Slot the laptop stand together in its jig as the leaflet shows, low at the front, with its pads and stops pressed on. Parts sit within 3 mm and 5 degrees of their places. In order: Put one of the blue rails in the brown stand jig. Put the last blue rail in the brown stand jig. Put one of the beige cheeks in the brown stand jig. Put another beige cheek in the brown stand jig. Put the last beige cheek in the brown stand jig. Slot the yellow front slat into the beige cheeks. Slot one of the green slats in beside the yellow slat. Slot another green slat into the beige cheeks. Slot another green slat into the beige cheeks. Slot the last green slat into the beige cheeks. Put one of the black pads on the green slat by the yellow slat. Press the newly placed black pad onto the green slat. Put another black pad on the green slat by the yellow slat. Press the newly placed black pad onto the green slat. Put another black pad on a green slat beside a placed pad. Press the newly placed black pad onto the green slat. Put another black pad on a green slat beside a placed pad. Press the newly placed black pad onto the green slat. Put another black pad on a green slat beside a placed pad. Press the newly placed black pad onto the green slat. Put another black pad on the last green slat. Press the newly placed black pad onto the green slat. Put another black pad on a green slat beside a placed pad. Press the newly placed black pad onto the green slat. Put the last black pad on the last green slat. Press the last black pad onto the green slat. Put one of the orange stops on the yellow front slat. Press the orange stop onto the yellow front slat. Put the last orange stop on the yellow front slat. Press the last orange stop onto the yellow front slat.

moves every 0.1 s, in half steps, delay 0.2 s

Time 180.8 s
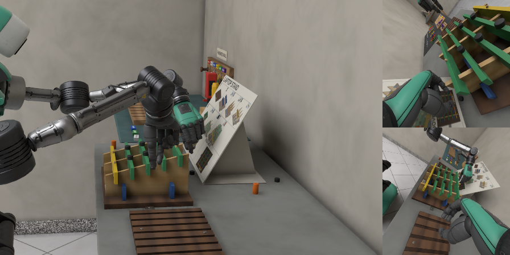C512 R482587553499600499508501600022t515528624i524565626m506565625r490540566l479539560e419563484 L503607655522597506474500597010t515472624i515436625m506457573r490460565l479460559e409576688

L509518505500510497500
L507514504501508498500
L504506501501506498500
hold
hold
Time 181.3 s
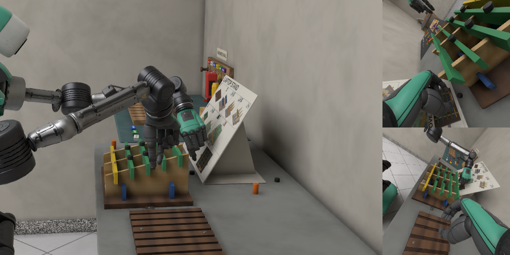C512 R482587553499600499508501600022t515528624i524565626m506565625r490540566l479539560e419563484 L505611655525597505483500598014t515474625i515433626m506457574r490460566l479461560e411577684

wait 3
L499498502
hold
L499498502
hold
hold
L498520496500502500500t500499500
L495540493499506502500
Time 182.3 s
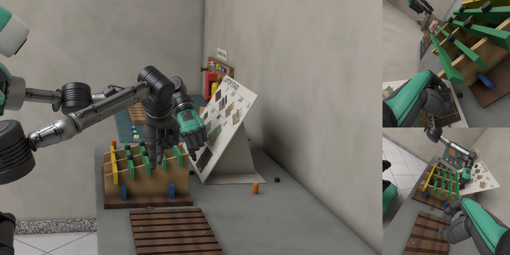C512 R482587553499600499508501600022t515528624i524565626m506565625r490540566l479539560e419563484 L505611656525597505483500599014t515474625i515433626m506457574r490460566l479461560e411577685

L497550495
L498544499
L500534500
L500522500e500502500
L500510500
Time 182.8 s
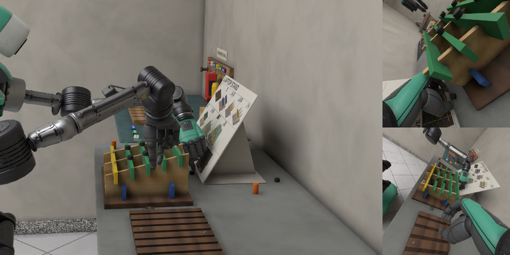C512 R482587553499600499508501600022t515528624i524565626m506565625r490540566l479539560e419563484 L505621655524597503485500599013t515473625i515433626m506457574r490460566l479461560e411581683

hold
hold
Lt500497500i500504500
Lt500495500i500506500
Lt500494500
Lt501494500i501507500
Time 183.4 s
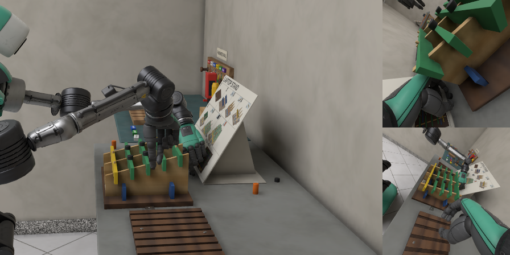C512 R482587553499600499508501600022t515528624i524565626m506565625r490540566l479539560e419563484 L505623654524597503485500599012t515472625i515433626m506457574r490460566l479461560e411581683

Lt500495500i501507500
Lt500495500i501508500
Lt500497499i501506498
Lt501492497i502510496m500500498r500500498l500500498
Lt502488495i503513494m500500497r500500497l501500497
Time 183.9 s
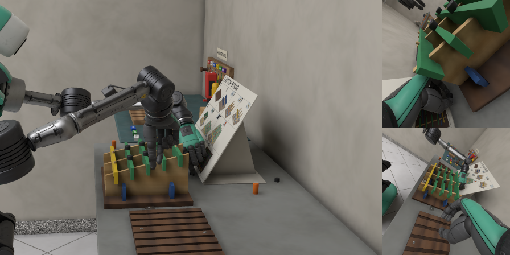C512 R482587553499600499508501600022t515528624i524565626m506565625r490540566l479539560e419563484 L505622654525597503486501599003t515466625i515439627m506457574r490460566l479461560e411581683

Lt502487496m500500497
L499502502m500500497r500500497l501499497
L499494502i501512496m500500497r500500497
L499486502m500500497l500500498
L500470500m500500497r500500497l500500498
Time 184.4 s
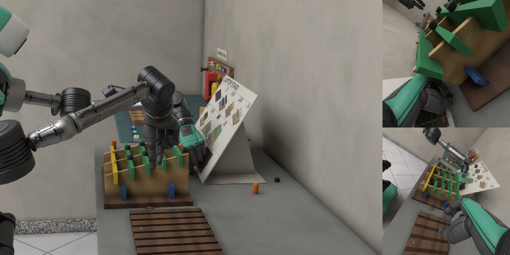C512 R482587553499600499508501600022t515528624i524565626m506565625r490540566l479539560e419563484 L505622654525597503485501599002t515466624i517441625m506456570r490460562l479460556e411581684

L500456500
L500442500m500500497r500499497l500499498
L500432500
L500424500m500500497l500499498
L500422497500498500500r499499498
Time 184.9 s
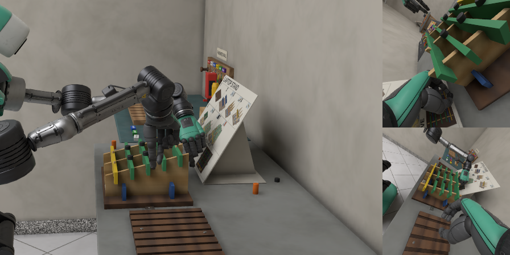C512 R482587553499600499508501600022t515528624i524565626m506565625r490540566l479539560e419563484 L505613655524597503485500599002t515465624i516441625m506456566r490459558l479460553e411576684

L484416484500496500500
L464408465502494501500m500499498r500499499l500499499e490476528
L447410451502492501500e482482537
L439424442499492502500r500498499e482488532
L444452445499492502500
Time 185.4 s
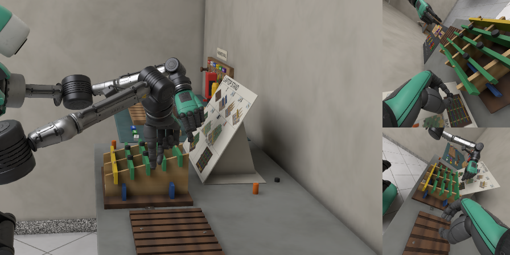C512 R482587553499600499508501600022t515528624i524565626m506565625r490540566l479539560e419563484 L500591650524597505482499598002t515465624i516441625m507455563r490458556l478458551e410569688

L453484453499492502500
L470518470499492502500
L484530484499494502500
L494526495
hold
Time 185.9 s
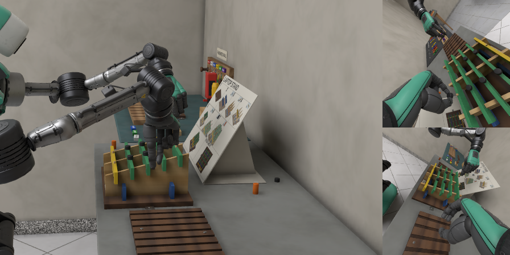C512 R482587553499600499508501600022t515528624i524565626m506565625r490540566l479539560e419563484 L489585639523597507475499597003t515465624i516441625m507455562r490457555l478458551e406572693

hold
hold
L502502501
L502506501
L502510501
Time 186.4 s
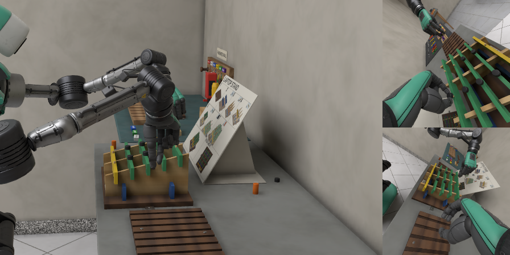C512 R482587553499600499508501600022t515528624i524565626m506565625r490540566l479539560e419563484 L489588639523597507474499597003t515465624i516441625m507455562r490457555l478458551e406572694

L500512500
L500510500
hold
hold
Lt502491497i502509497
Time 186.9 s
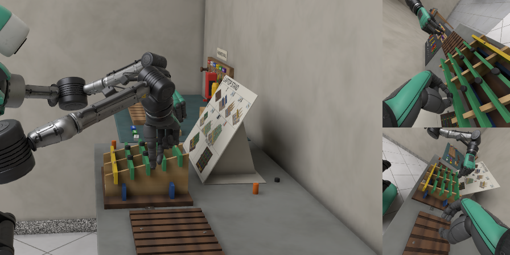C512 R482587553499600499508501600022t515528624i524565626m506565625r490540566l479539560e419563484 L489590639523597507474499597003t515465624i516441625m507455562r490457555l478458551e406574694

Lt501497499i501503499
Lt500501500i500499500
Lt500501500
Lt500502500i499499500
Lt500502500i499498500
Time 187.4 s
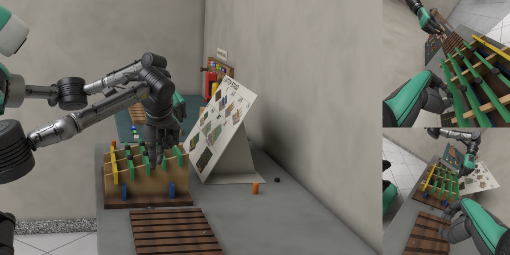C512 R482587553499600499508501600022t515528624i524565626m506565625r490540566l479539560e419563484 L489590639523597507474499597005t515467624i516439626m507455562r490457555l478458551e406574694

Lt500502500
hold
L499496502t500502500i500498500m500500502r500501502l500501501
L499484502t500503500i500498500
L500474503499500504500m500500505r500502506l501502505
L499476510496500515500m500501508r500501504l501501503
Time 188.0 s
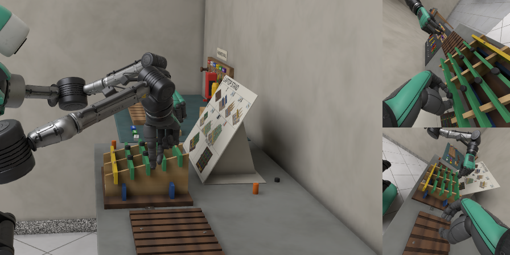C512 R482587553499600499508501600022t515528624i524565626m506565625r490540566l479539560e419563484 L489590639523597507474499597009t515470624i515436626m507455563r490457556l478459551e406573694

L499486517494500526500r500501506l501501506
L499496520493500530500m500499504r500501505
L500500516494500526500m500500502l500501504
L499506510496500517500m499500502
L499508507498500509500r500500501
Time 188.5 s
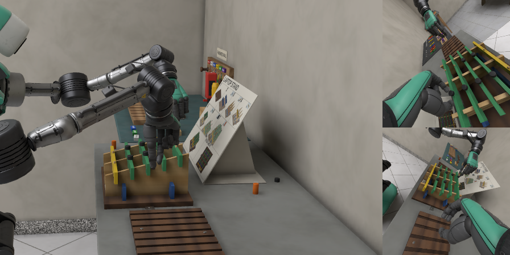C512 R482587553499600499508501600022t515528624i524565626m506565625r490540566l479539560e419563484 L488586642508600503474499597011t515472624i515435626m507456571r490459564l479460558e409569690

L499518504m500500502
L499526502
L499532502
L502536504
L503538505i499497501
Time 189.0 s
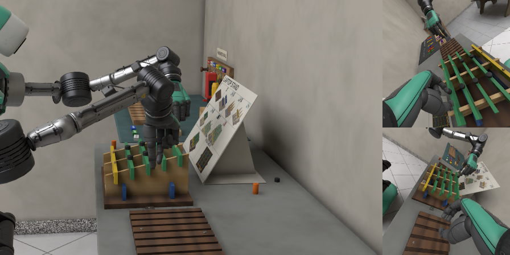C512 R482586553499600499508501600022t515528624i524565626m506565625r490540566l479539560e419563484 L488587643500600500475501597011t515472624i515436625m506456574r490460566l478461559e410569688

Li499495501
Li499494502
Li499493502
L502530507i499492503
L502512504503500503500
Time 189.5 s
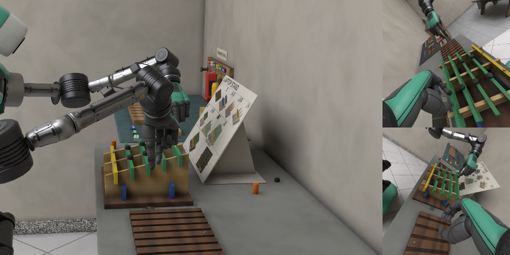C512 R482587553499600499508501600022t515528624i524565626m506565625r490540566l479539560e419563484 L487588642501600498475502597010t515472624i516439624m507456574r490460566l478461559e410570688

L500490503500500500500t501502500i499489503e498490509
L498468509t500502500i499489502
L497448519501500498500
L494440532i500502499
L492448538i500505499
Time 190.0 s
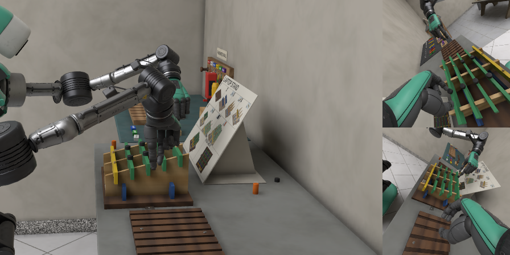C512 R483587553499600499508501600022t515528624i524565626m506565625r490540566l479539560e419563485 L488582645501600498475502597017t515474624i515427627m507456574r490460566l478461559e410567689

L494470529i500505499
hold
hold
L500500500
hold
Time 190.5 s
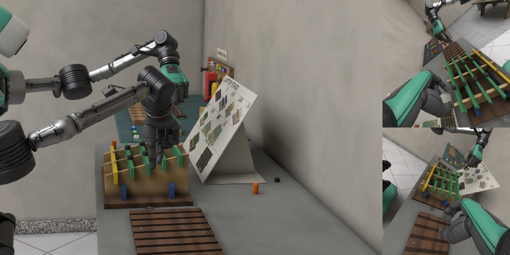C512 R482587553499600499508501600022t515528624i524565626m506565625r490540566l479539560e419563484 L486576650501600498475502597015t515474624i515432626m507456574r490460566l478461559e410563690

hold
Lt500504501i501495501m499500504
Lt500515502i501483502m499499520
Lt500528501i504472501m497472544
Lt500532498i507470498m498448545
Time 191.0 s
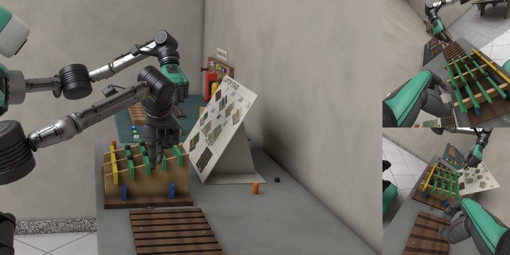C512 R482587553499600499508501600022t515528624i524565626m506565625r490540566l479539560e419563484 L486576650501600498475502597023t515479626i516425627m506457581r490460566l478461559e410563690

Lt500524496i506479496m501446527
Li505490497m503461507
hold
hold
Lm500498500
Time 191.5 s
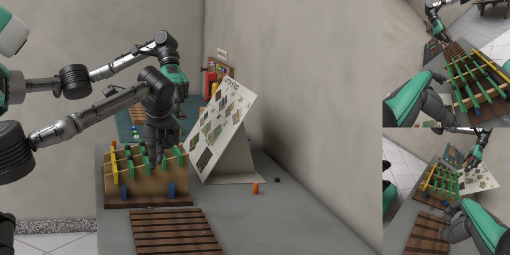C512 R482587553499600499508501600022t515528624i524565626m506565625r490540566l479539560e419563484 L486576650501600498475502597096t515512623i523397625m506396625r490460566l478461559e410563690

hold
B500505494
B501514483
B503525468
B504535456
B505544445
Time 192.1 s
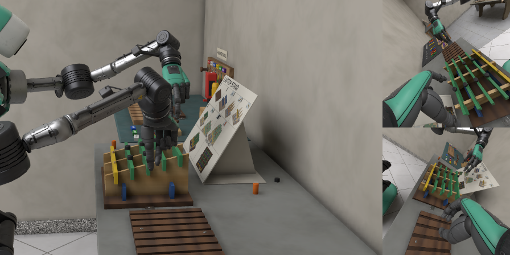C512 R480587551499600499513501599022t515528624i524565626m506565625r490540566l479539560e413563486 L488575647501600498479502598096t515512623i523398625m506394625r490460566l478461559e413563692

B506552435
B508558427
B509561422
B509562420
B509562421
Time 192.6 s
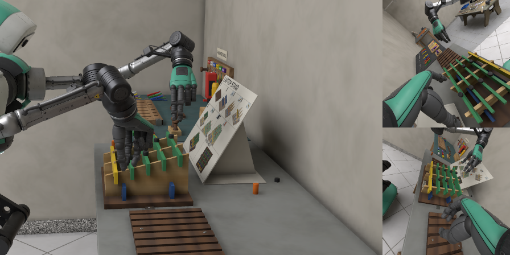C512 R463586548499600499535501594022t515528624i524565626m506565625r490540566l479539560e384563499 L494575640501600498503502600096t515512623i523398625m506394625r490460566l478461559e432563699

B508560424
B507556429
B506550437
B505542447
B504532458
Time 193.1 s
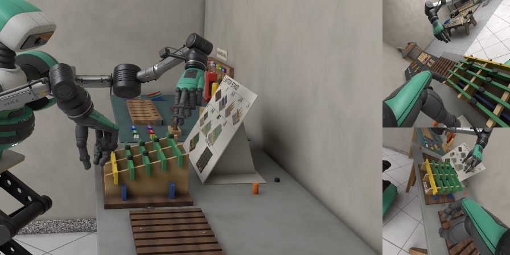C512 R445586548499600500559501581022t515528624i524565626m506565625r490540566l479539560e355563522 L499576629500600498528502596096t515512623i523398625m506394625r490460566l478461559e454563702

B502522471
B501511486
hold
hold
hold
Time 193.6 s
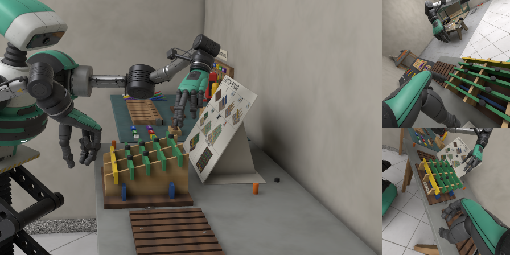C512 R439586549499600500566501576022t515528624i524565626m506565625r490540566l479539560e347563531 L500576625500600498537502593096t515512623i523397625m506394625r490460566l478461559e462563702

hold
hold
hold
hold
hold
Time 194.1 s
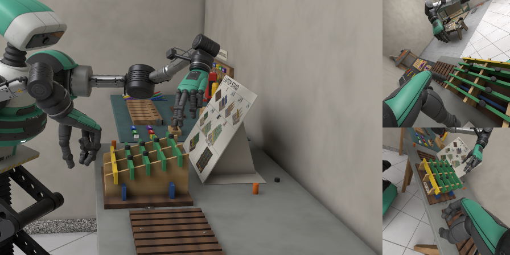C512 R439587549498600500565501576022t515528624i524565626m506565625r490540566l479539560e347563531 L500576624500600498537502593096t515512623i523397625m506394625r490460566l478461559e461563702

hold
hold
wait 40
L508490528500488500500t500494502i500502501m500502500
L520482561500476500500t500487502i500507501m500507500
L532470597500464500500t500483501i500512500m500512500
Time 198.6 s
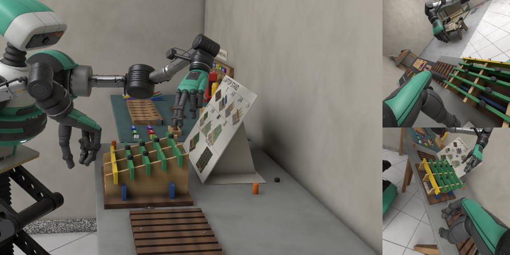C512 R439587548498600500565501576022t515528624i524565626m506565625r490540566l479539560e347563531 L500575626500600498535502594096t515511623i524396625m506394625r490460566l478461559e462563703

L538466617500458500500i500511500m500512500
L542462628500452500500t500490499i500509499m500512500
L542462628502448501500t500489500i500511500m500512500e480488596
L543460627502444501500t500486500i500512500m500512500
L542460628502442501500t500486500i500512500m500512500
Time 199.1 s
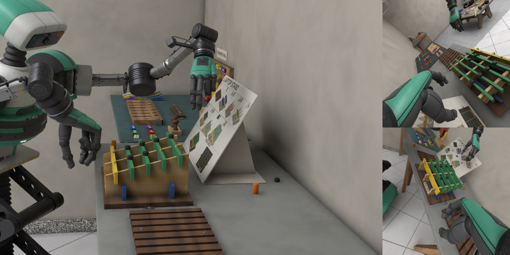C512 R439587549498600500565501576022t515528624i524565626m506565625r490540566l479539560e347563531 L510567655501600498496502600063t515490624i523413625m506412625r490460566l478461559e459563726

L542462628500442500500t500490500i500512500m500512500
L540462627502442501500t500491500i500512500m500512500
L542464628502442501500t500497500i500507500
L542464628502442501500t501497499i500502499m500502499r500500499e473478545
L542468628500442500500t500501500i500502500m500502500r500500501e475478539
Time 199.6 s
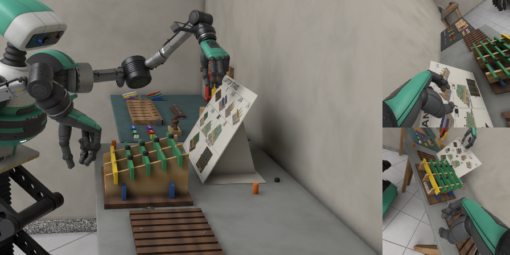C512 R439587549498600500565501576022t515528624i524565626m506565625r490540566l479539560e347563531 L519558684500600499451501587030t515475624i523431626m506429625r490460566l478461559e454561741

L540472630500444500500t500501500i500501500m500501500r500500501e479478532
L541480633502448501500t500497500i500503500m500503500r500500499l501500499
L541492633502452501500t500499500r499500500l501500500
L540510630503460500500i500501500m500501500
L537532627503466500500t500495499i500502499m500502499r500500499l500500499
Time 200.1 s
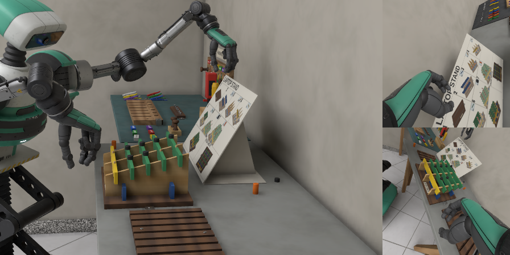C512 R439587549498600500565501576022t515528624i524565626m506565625r490540566l479539560e347563531 L529551718499600499416500554025t515473624i523434625m506433625r490460566l479461559e448555750

L535562615503476500500t500501500i500499500m500500501r501500500l500500501
L529590597500484500500t500496500i500501500m500502500r500500499l500500499
L522616570t501494499i500503500m500503499r500500497l500499498
L514628548501502498500t500500501i500500501m500501500r500500501l500500501e471540538
L508636528503510500500l500500501e469534534
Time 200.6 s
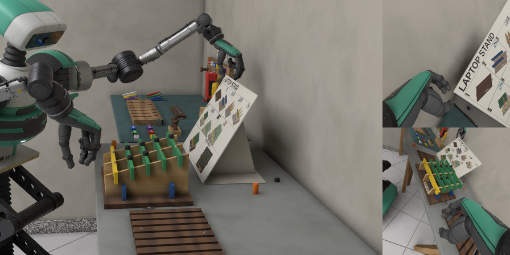C512 R439587549498600500565501576022t515528624i524565626m506565625r490540566l479539560e347563531 L537566747499600499405500532021t515471624i523435625m506434625r490460565l479461559e444558755

L504636517500514500500r500500502
L501638508500516500500
L499634507500516500500t500501500
L499614504500516500500
L499586502498514499500
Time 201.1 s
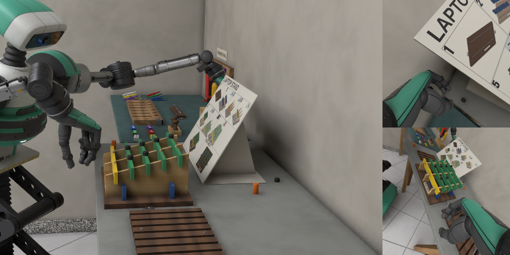C512 R439587549499600500565501576022t515528624i524565626m506565625r490540566l479539560e347563531 L539604753499600500410499543022t515471625i523435626m506435625r490460566l478461559e437569763

L498548499
hold
hold
hold
hold
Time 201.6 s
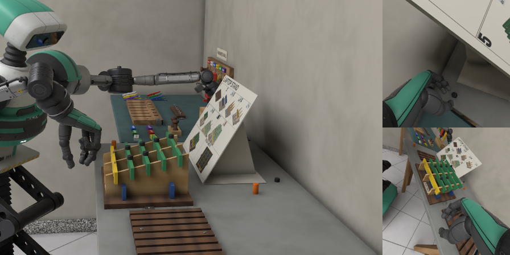C512 R439587549498600500565501576022t515528624i524565626m506565625r490540566l479539560e347563531 L539616753499600499412500548022t515472625i523435626m506435625r490460566l478461559e436572763

hold
hold
L500498497
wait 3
L501512496
L501526493
